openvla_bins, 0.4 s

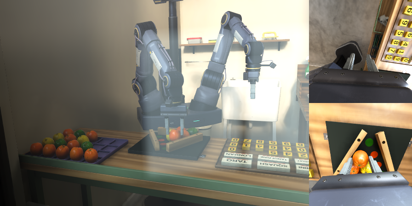R 88 124 1212, 5 98 20, -98 0 22, 50. L 476 -36 1368, 5 98 20, -30 21 -93, 36. Base. Camera 443, -5 -98 -20

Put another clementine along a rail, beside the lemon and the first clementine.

129 136 130 128 128 128 109 128 128 128 128 128 128 84 128 128 128
